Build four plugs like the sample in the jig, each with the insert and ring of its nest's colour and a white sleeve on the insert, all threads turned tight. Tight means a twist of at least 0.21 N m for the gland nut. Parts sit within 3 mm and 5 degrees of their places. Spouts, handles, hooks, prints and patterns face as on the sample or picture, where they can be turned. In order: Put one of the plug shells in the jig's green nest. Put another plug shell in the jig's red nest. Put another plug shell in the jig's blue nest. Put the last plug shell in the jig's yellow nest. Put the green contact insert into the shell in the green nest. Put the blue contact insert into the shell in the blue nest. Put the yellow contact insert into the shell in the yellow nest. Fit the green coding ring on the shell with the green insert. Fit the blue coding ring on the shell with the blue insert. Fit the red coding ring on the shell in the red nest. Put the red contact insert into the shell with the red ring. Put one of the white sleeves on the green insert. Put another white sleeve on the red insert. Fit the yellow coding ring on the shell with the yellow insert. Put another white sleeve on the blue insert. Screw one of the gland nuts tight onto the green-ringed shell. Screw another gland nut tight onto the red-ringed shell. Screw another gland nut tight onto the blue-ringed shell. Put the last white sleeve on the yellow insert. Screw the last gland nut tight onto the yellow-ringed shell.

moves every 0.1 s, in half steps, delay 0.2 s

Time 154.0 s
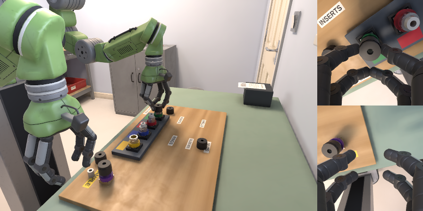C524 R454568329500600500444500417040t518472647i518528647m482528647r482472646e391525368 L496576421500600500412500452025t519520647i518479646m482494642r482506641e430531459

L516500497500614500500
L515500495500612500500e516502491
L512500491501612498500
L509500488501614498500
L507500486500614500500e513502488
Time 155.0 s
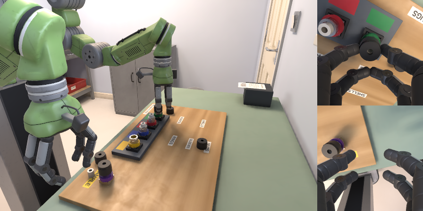C524 R454568329500600500444500417040t518472647i518528647m482528647r482472646e391525368 L502576418500600500503500600025t519520647i518479646m482494642r482506642e438534454

L486500486500614500500e495502496
L484500490498614499500e492502499
L481500493498612499500e491504501
L480500497500612500500e489504502
L480500501500614500500e489500502
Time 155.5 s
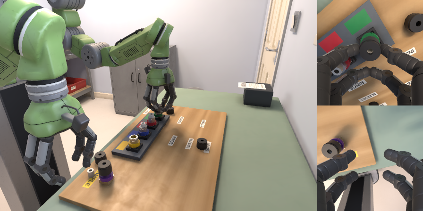C524 R454568329500600500444500417040t518472647i518528647m482528647r482472646e391525368 L500576414500600500588500547025t519520647i518479646m482494642r482506642e437535453

L482500504500614500500e487500506
Re503502499 L482500508500612500500e486498510
L483500513499614502500e489504507
L486500514499614502500e492510510
L490500516500608500500e495514509
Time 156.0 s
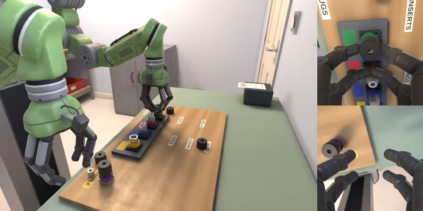C524 R454568329500600500444500417040t518472647i518528647m482528647r482472646e391525368 L496576414501600500585500447025t519520647i518479646m482494642r482506642e433535455

Re500490500 L493500514500592500500e496514505
L496500511500570500500e501514503
L497500508500538500500e502508501
Le502502501
L497500501500502500500
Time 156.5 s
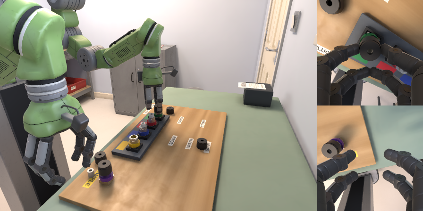C524 R454568329500600500444500417040t518472647i518528647m482528647r482472646e391524368 L493576417500600500512500401025t519520647i518479646m482494642r482506642e432538456

hold
hold
L499498502500498500500t499486495i501519493m500506497r500494497
L499498502500496500500t500495498i500507498m500502499r500498499
Lt500501500i500499500m500499500r500501500
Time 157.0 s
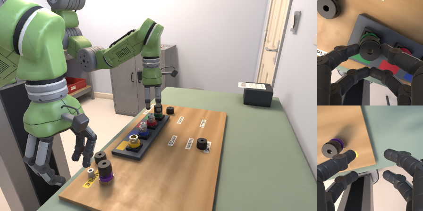C524 R454568329500600500444500417040t518472647i518528647m482528647r482472646e391525368 L493576417500600500506500400025t519520647i518479646m482494642r482506642e431539456

L497498501t500501500i500499500m500499500r500501500
Lt500501500i500498500m500498500r500502500
L498498499500498500500t500502500i500498500m500498500r500502500
L498496499500490500500t500505500i500495500m500492502r500509502
L499494497500480500500t500506500i500495500m500486503r500514503
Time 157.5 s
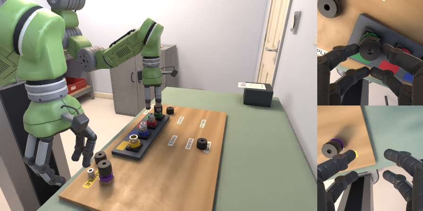C524 R454568329500600500444500417040t518472647i518528647m482528647r482472646e391525368 L493576417500600500508500400029t519522647i518477647m482492642r482508642e431538456

L500496496500460500500t500503500i500498500m500486504r500514504
L503498492500440500500m500489503r500511503
L506498489500416500500t500499500m500493502
L507498488500398500500r500504501
L510500491500390500500
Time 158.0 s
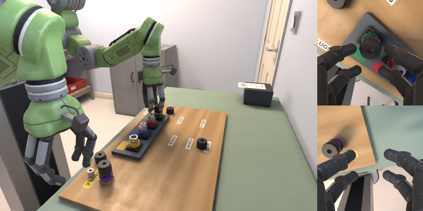C524 R454568329500600500444500417040t518472647i518528647m482528647r482472646e391525368 L494575416500600500536500407039t519528647i518473647m482478646r482522646e432536456

L513500494500390500500
L515498495500388500500m500499500e511482493
L516498497501388498500e510486495
L516498504501388498500
L514500507500388500500
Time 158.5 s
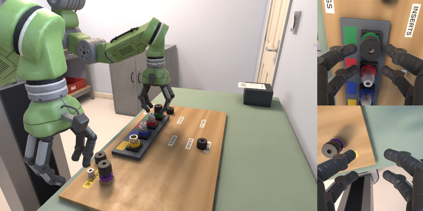C524 R454568329500600500444500417040t518472647i518528647m482528647r482472646e391525368 L497575413499600500598501480038t519527647i518473647m482474647r482526647e434530454

L512502509498388499500
L511502510499390497500
L510500514500388500500
L506498517500388500500e505492504
L502498518500388500500e500506504
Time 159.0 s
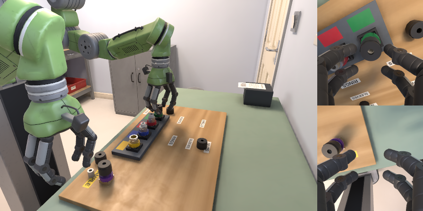C524 R454568329500600500444500417040t518472647i518528647m482528647r482472646e390524368 L501576415500600500567500574038t519527647i518473647m482474647r482526647e436525454

L499500519500388500500e498506506
L498498518500388500500e495504507
Re503498499 L492498516500390500500e493508506
L488500515500388500500e491506507
L487498512500392500500e491504507
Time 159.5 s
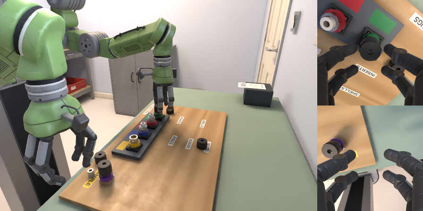C524 R454568329500600500444500417040t518472647i518528647m482528647r482472646e391525368 L502576419500600500470500595038t519527647i518473647m482474647r482526647e435525456

Re501500498 L488500509500414500500e494512504
L492500505500440500500e497508503
L494498504500468500500e497500501
hold
hold
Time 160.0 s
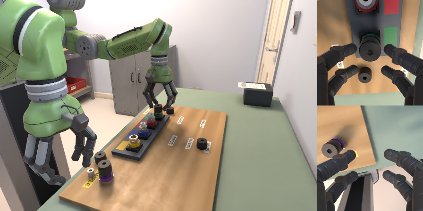C524 R454568329500600500444500417040t518472647i518528647m482528647r482472646e390524368 L500576422500600500409500541038t519527647i518473647m482474647r482526647e433527458

L499500502
Lt500496500i500503500m500503500r500497500
Lt500491500i500509500m500508500r500492500
Lt500487500i500512500m500512500r500488500
Lt500489500i500512500m500512500r500488500
Lt499491495i500514494m500511495r500489495
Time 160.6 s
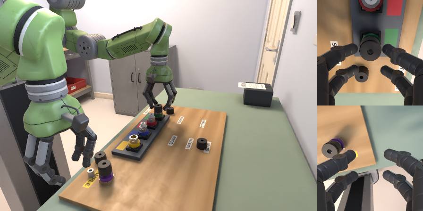C524 R454568329500600500444500417040t518472647i518528647m482528647r482472646e390524368 L500576422500600500407500536032t519523647i518476647m482476647r482524647e433527458

Lt499482490i500529485m500521488r500479488
L500502500500504500500t500476486i500537479m500526483r500474483
L503500499500524500500t500474487m500521487r500479487
L505500498500550500500t500471487i500538480m500521489r500479489
L507498494500578500500
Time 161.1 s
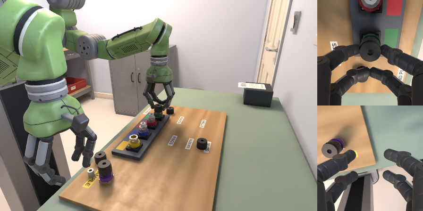C524 R454568329500600500444500417040t518472647i518528647m482528647r482472646e390524368 L500576422500600500407500538025t518520646i518480646m482494640r482505640e433527458

L508498490500598500500
Re501498498 L509500486500606500500e517522489
L506500485500610500500e515522488
Re503502499 L502498484498610499500e510520489
Re503498499 L497498484498610499500e508520490
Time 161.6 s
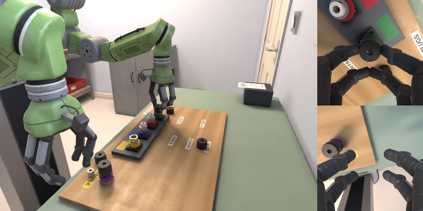C524 R454568329500600500444500417040t518472647i518528647m482528647r482472646e390524368 L502576420500600500456499590024t518520646i518479646m482495641r482505641e436530456

L495500485500608500500
L493498485500608500500
L488498487500608500500
L485498488498608499500e494504498
L486500493498596499500e492498499
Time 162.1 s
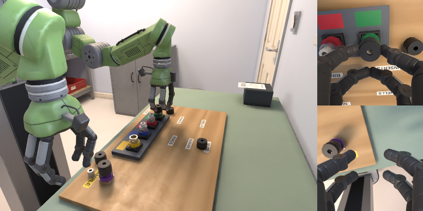C524 R454568329500600500444500417040t518472647i518528647m482528647r482472646e390524368 L502576415500600500553500585024t518520646i518479646m482495641r482505641e438535453

Re503502499 L487500495500580500500e493494502
L488498498500562500500
L492498499500544500500
L494500500500524500500
hold
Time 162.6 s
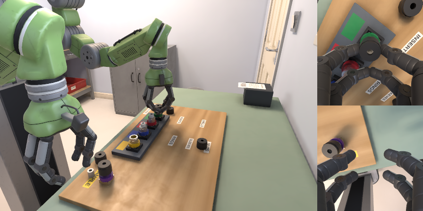C524 R454568329500600500444500417040t518472647i518528647m482528647r482472646e390524368 L499576413500600500598500520024t519520646i518479646m482495641r482505641e436535453

hold
L495498502500522500500
L491498501500540500500
L490498503500540500500
L493498502500534500500
